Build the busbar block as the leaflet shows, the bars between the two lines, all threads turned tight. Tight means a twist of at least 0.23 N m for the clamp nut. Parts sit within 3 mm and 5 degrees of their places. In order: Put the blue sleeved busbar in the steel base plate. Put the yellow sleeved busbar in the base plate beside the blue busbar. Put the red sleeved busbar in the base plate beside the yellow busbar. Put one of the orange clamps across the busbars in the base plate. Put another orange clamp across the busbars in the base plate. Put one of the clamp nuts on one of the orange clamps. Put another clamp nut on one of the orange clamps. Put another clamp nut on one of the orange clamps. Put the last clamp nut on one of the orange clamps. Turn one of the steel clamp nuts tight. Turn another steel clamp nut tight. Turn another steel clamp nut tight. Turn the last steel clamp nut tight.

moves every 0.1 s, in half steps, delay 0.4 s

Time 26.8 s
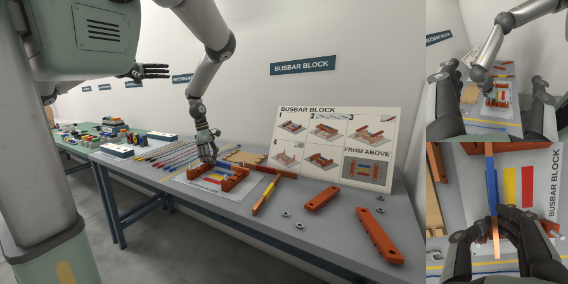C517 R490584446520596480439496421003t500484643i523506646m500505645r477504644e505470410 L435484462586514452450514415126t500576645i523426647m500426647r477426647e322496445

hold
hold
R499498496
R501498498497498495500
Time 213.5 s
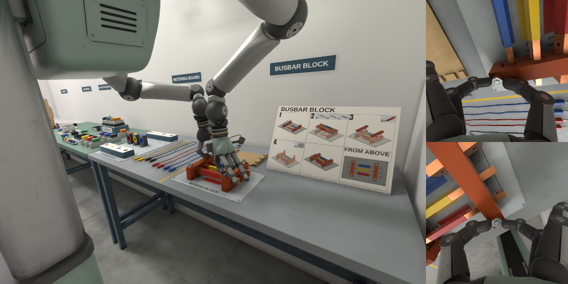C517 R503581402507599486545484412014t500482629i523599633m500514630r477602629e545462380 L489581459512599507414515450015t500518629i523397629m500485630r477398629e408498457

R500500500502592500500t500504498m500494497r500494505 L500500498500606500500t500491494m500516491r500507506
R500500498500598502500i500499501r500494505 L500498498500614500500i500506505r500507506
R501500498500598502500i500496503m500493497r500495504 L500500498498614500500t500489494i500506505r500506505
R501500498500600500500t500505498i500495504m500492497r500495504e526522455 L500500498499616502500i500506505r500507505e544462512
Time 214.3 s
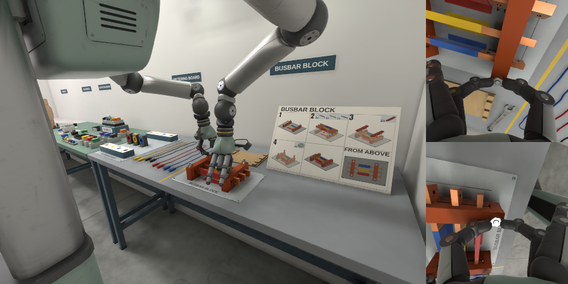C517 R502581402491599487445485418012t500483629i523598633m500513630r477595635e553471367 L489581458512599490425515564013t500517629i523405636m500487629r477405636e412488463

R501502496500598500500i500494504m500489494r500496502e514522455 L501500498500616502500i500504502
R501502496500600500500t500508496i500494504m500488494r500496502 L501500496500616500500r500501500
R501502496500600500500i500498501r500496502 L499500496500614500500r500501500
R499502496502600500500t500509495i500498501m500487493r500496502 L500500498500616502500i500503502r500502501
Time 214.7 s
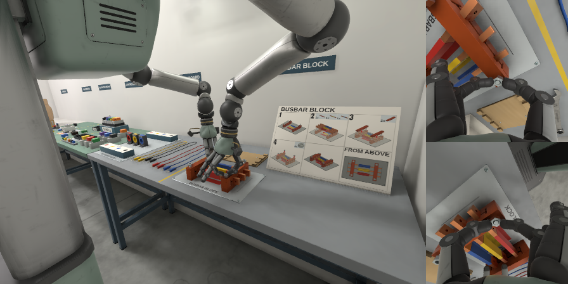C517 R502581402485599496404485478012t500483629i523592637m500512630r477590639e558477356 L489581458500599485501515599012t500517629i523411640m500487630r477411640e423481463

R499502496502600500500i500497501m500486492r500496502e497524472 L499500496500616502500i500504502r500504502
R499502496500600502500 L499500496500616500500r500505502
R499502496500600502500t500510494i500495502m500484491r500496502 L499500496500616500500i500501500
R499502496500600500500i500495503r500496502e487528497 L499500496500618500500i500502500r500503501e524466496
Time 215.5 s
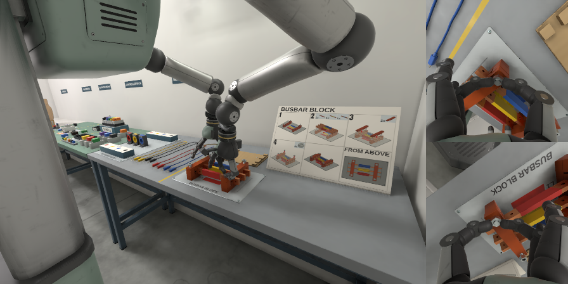C517 R503581403496599515473484595011t500483629i523583642m500513630r477582643e557488344 L489581459486599503597515482011t500517629i523419644m500488630r477420644e438468460

R497502497500572500500e486498536 L497500497498584500500
R498502499500542500500 L497502497498550500500
hold
hold
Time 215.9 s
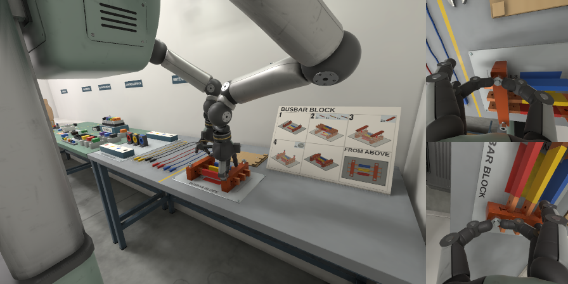C517 R503581403507599514543485589011t500484629i523579645m500513630r477579644e552493347 L489581459492599513550515415011t500517629i523423645m500487630r477422645e440461461

hold
R500498498500500500500 L500498498500500500500
hold
hold
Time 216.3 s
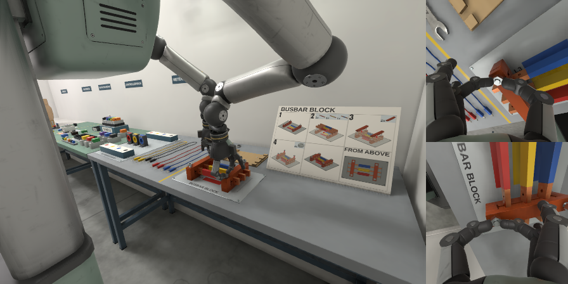C517 R503581403510599512565485575011t500483629i523578645m500513630r477578645e551493350 L489581459497599515523515404012t500517629i523423645m500487630r477422645e439458462

hold
R498502499500498500500t500506497m500490495 L498500499t500494496m500509495
R498502499500496500500t500501499m500498499 L498502499500498500500t500499499m500502499
R498502499500490500500t500499500m500501500 L498502499500494500500t500501500m500499500
R498502499498478500500 L498500499498488499500
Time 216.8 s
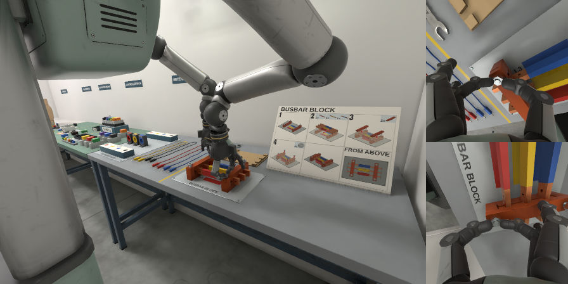C517 R503581403510599512565485575011t500483629i523578645m500512631r477578645e551493350 L489581459496599515523515404011t500517629i523423645m500487630r477422645e439458462

R498502499496452501500t500498500m500501500 L498500499498476499500t500502500
R498500499496428501500t500498500m500502500 L498500499498464499500t500502500m500498500
R498500499496412501500t500495500m500505500e519474495 L498500499496458499500t500505500i500497499m500494500r500497499
R498500500496408501500t500493500i500511494m500508500r500511494 L498500499495454497500t500506500i500487493m500492500r500488494
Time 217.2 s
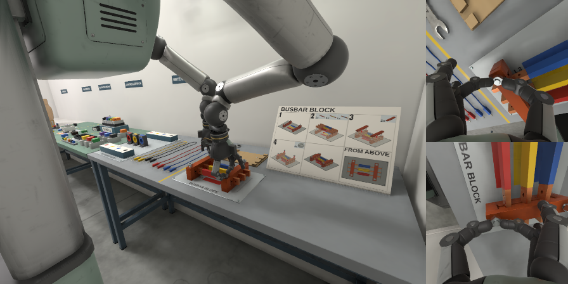C517 R503581403509599512560485578012t500483629i523578645m500513630r477578645e552492349 L489581459496599514526515405013t500517629i523423645m500487630r477422645e439459462

R496498501496406499500t500496500i500517491m500508500r500517490 L498498499497454497500i500485492r500486492
R496498501495404497500i500515492m500504500r500517490 L498498499497452497500t500502500i500482489m500497501r500486492
R496498499493404498500i500513491m500501500r500515490e506472523 L498498500497452497500i500487491r500487491
R498498499493404498500t500501500i500509493m500499500 L498500499497454497500t500499500i500490492r500490493
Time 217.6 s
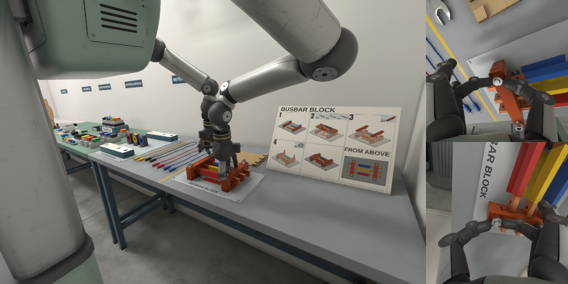C517 R503582402502599512510488599018t500480629i523578645m500516630r477578645e556488348 L489581459494599510551512415018t500520629i523422644m500483630r477421644e437462463

R498500500495404497500i500508493r500506495 L497500497497454495500i500494495m500501500r500492494
R498502499497406497500r500503497 L496500499499454494500r500495496
R498500499499418496500e495478530 L498500500499460496500
R498500499499434496500 L498502499499468496500i500499499r500499499
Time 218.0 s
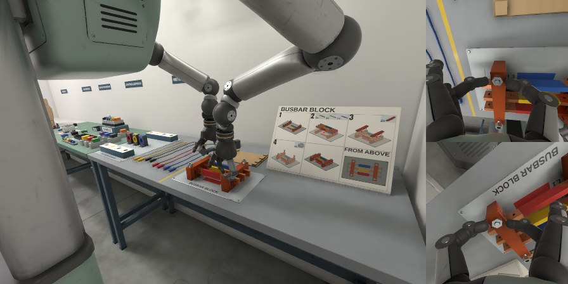C517 R502582403495600506435492576027t500477628i523597634m500522630r477599632e557482353 L489581459493600505581508441026t500523629i523402632m500479631r477403634e435465463

R498498499499462496500i500501499 L498500499500480498500i500499499
R500498498500486498500
Li500499500
Lr500498498
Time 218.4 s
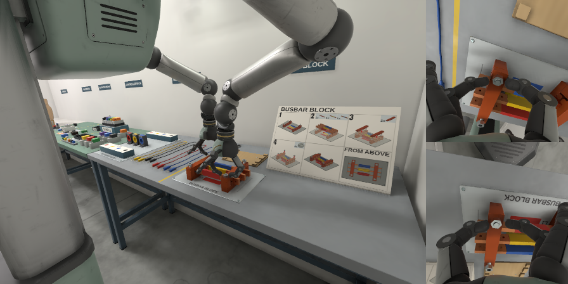C517 R502582402495600502405495530025t500478628i523602630m500521630r477602630e556478358 L489582459495600502594505466025t500522629i523399630m500479631r477398630e431468464

hold
hold
Rt500503500m500497500 Lt500497501m500504500r500498498
R498498499500502500500t500504500m500496500 L500498498500502500500t500496501m500505500
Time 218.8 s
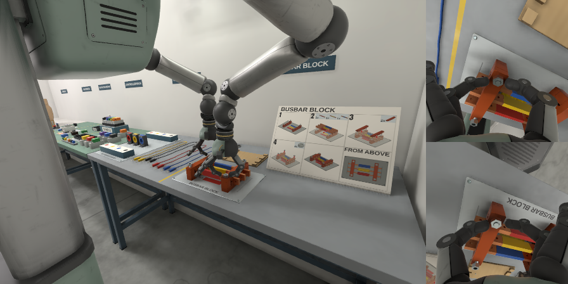C517 R502582402496600501402496518025t500478629i523602629m500521630r477602629e556478359 L489582459496600501596504472025t500522629i523397628m500479631r477399631e431468465

Rt500504500m500496500 Lt500496500m500505500
Rt500504500m500496500 Lt500496500m500505500r500498498
Rm500496500 Lt500497500m500505500
R498500499500502500500t500503500m500496500 Lt500497500m500505500
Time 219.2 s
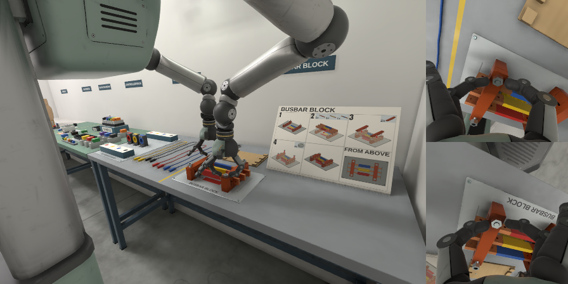C517 R502582402496600501402496519022t500480629i523602629m500519630r477602629e556478359 L489582458496600501596504471021t500520629i523397629m500482631r477399631e431468464

Rt500498500m500496500 L498498499500502500500t500497498m500508496r500498498
R498498500500502500500m500496500 L498500499500504500500t500488491i500503503m500522484r500501500
R498498500500506500500t500508495i500498502m500487492r500498502 L498500499500508500500t500480484i500506505m500532471r500503503
R500500498500514500500t500519488i500496503m500475480r500495504 L498498499500512500500t500477482i500508506m500534468r500506504
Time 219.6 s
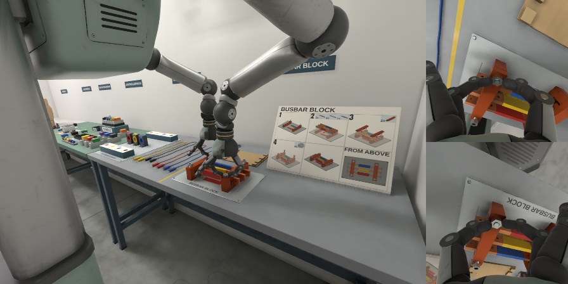C517 R502582402496600501402496520014t500483629i523602629m500515630r477602629e556478359 L489582458496600501596504471014t500517629i523397629m500486632r477400632e431468464

R501500498500522500500t500525482i500494505m500468470r500494505 L498498500500520500500t500476482i500507505m500535468r500505504
R500498498500528500500i500494505r500494505 L498498500500530500500t500476482i500506505m500536467r500506504
R500498498500532500500t500525482i500494505m500466469r500494505 L498498500500534500500i500507504r500507504
R500500498500532500500i500493505r500493505 L498498500500532500500i500507504r500505503
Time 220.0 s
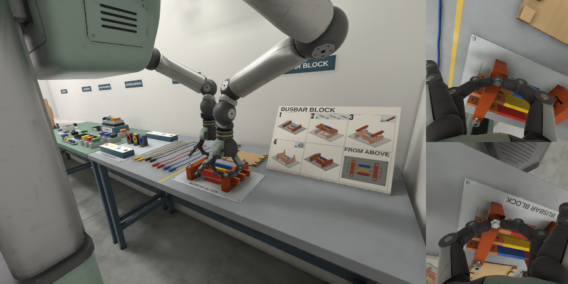C517 R502582402496600501403496525012t500483628i523601630m500512629r477601630e556478358 L489582458496600501594504466012t500517628i523402634m500487630r477404635e431468464

R500500498500532500500i500493504m500465468r500493505 L500498498500532500500t500476481i500504503r500506504
R498500499500532500500i500493504r500493504 L500500498500534500500r500507504
R498500499500532500500i500493504m500465467r500493504 L500500498500534500500
R498500499500532500500t500524481i500494503r500493504 L500500498500532500500i500498499r500502501
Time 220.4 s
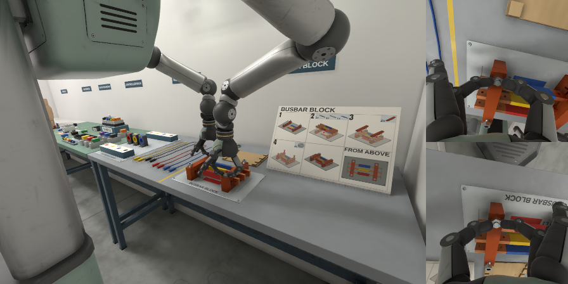C517 R502582402496600502411496546011t500485629i523594636m500513630r477594636e556480357 L489582459496600502584504445011t500516629i523411640m500487631r477412640e432466465

R498500499500524500500i500494503r500493504 L500500498500524500500r500502501
R498500499502516500500i500495503r500493504 L500500498500516500500
R498500499502512500500 L500500498500512500500
R498500499500512502500i500497502 L500500498500512500500
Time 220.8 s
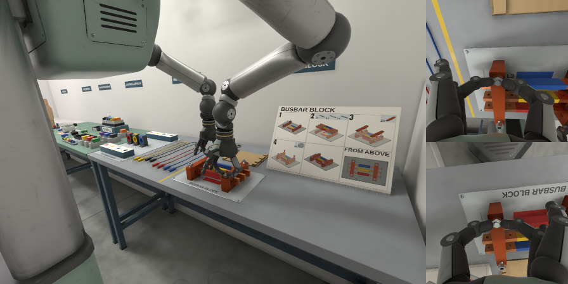C517 R502582403497600502425496566011t500485629i523586641m500513630r477586641e555482356 L489582459497600503568504427011t500516629i523411640m500487631r477418644e433464465

R498500499500512502500i500496502 L500500498500512500500
R498500499500512500500 L500500498500512500500
R498498499500500500500 L498498499500500500500
hold
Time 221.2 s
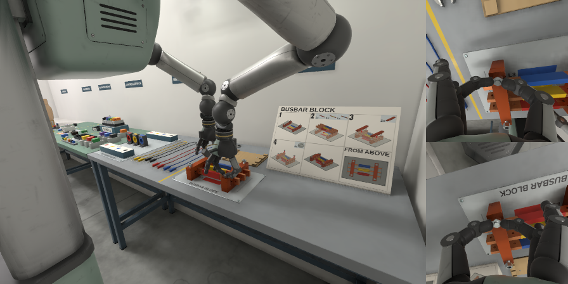C517 R502582403497600503433496574011t500485629i523581644m500513631r477579645e555483355 L489582459497600503560504420011t500516629i523411640m500487631r477419644e433463465

hold
hold
hold
R500500498500506500500
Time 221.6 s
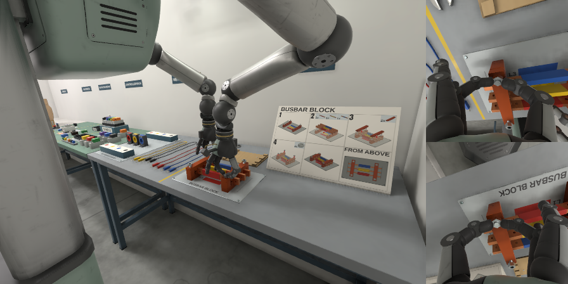C517 R502582403497600503433496574010t500485629i523578645m500513631r477579645e555483355 L489582459497600503560504420011t500516629i523411640m500487631r477419644e433463465

R500500498500512500500
R500500500501520498500
R500500500502528500500
R500500500500524500500
R500500500500518500500
R498498499500500500500 L498498499500500500500
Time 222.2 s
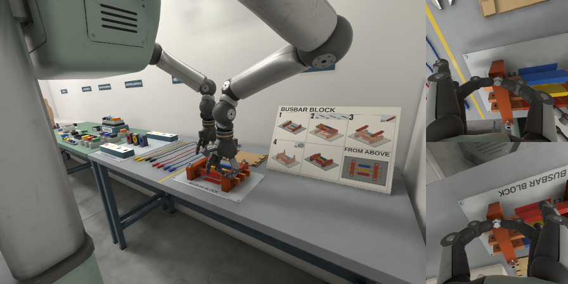C517 R502582403497600503438496578011t500485629i523578645m500513631r477579645e555483354 L489582459497600503560505420011t500516629i523411640m500487631r477419644e433463465

hold
hold
hold
hold
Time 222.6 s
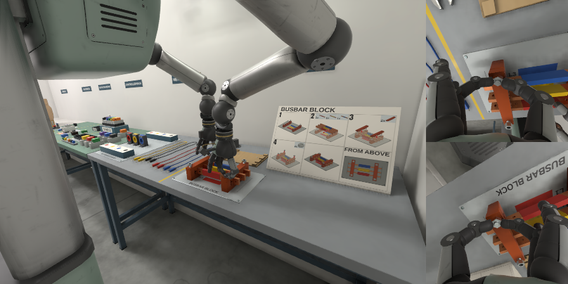C517 R502582403498600504448496586011t500485629i523578645m500513631r477579645e555484354 L489582459497600503560505420011t500516629i523411640m500488631r477419644e433463465

R500500498500510500500 L500498498500512500500
R500500500500520500500 L500500498500522498500
R500500500502524500500 L500500498500524498500
R500500500502522500500 L500500500500522500500
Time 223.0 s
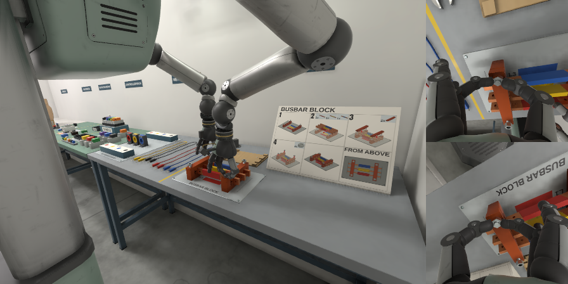C517 R502582403498600504446496584010t500485629i523578645m500513631r477579645e555484354 L489582459497600503560505420011t500516629i523411640m500488631r477419644e433463465

R500500500500516500500
L500500498500506500500
hold
hold
